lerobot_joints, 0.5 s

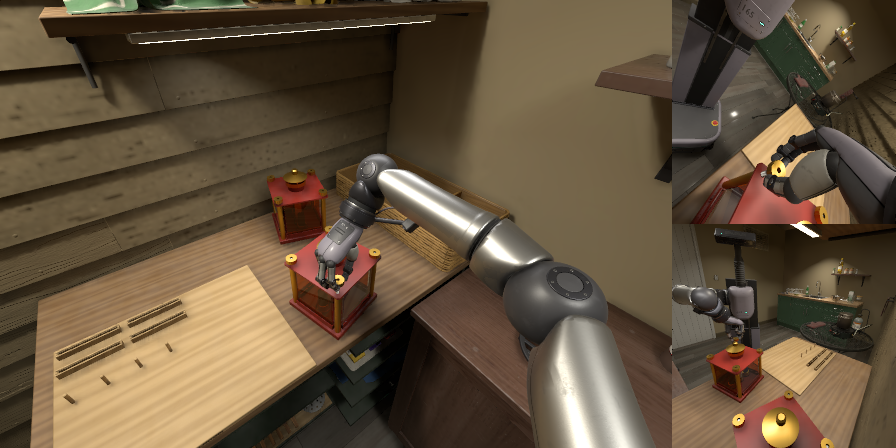R joints 101 22 84 60 -43 -94 -89, 512 -16 174, -1 0 -100, -64 77 1, 15, tips 13 24 104, 20 50 105, 6 53 105, -9 36 47. Torso joints 737. Base. Camera 138 -3 593, 79 -2 -61, -2 -100 0
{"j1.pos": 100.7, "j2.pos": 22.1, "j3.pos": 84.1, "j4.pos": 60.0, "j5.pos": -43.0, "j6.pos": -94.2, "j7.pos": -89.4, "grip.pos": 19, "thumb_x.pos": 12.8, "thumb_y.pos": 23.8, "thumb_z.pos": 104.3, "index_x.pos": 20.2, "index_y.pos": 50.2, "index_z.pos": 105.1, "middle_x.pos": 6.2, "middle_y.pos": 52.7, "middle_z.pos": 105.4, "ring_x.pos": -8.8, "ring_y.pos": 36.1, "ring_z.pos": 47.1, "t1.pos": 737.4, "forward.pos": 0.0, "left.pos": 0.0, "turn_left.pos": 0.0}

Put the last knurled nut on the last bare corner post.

{"j1.pos": 100.5, "j2.pos": 22.2, "j3.pos": 83.9, "j4.pos": 60.2, "j5.pos": -43.2, "j6.pos": -93.8, "j7.pos": -89.5, "grip.pos": 0, "thumb_x.pos": 13.8, "thumb_y.pos": 39.1, "thumb_z.pos": 99.3, "index_x.pos": 18.9, "index_y.pos": 44.0, "index_z.pos": 102.9, "middle_x.pos": 5.3, "middle_y.pos": 42.6, "middle_z.pos": 101.3, "ring_x.pos": -8.8, "ring_y.pos": 36.1, "ring_z.pos": 47.0, "t1.pos": 737.5, "forward.pos": 0.0, "left.pos": 0.1, "turn_left.pos": 0.0}
